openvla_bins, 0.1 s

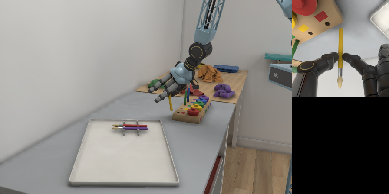R 120 -18 1588, -42 67 61, -78 7 -62, 6, tips 0 -15 176, 30 102 174, 0 14 178, -30 102 174. Base. Camera 510, 4 -97 -25

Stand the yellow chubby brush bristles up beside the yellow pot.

135 125 132 139 139 137 0 128 128 128 128 128 128 128 128 128 128 128 128 128 128 128
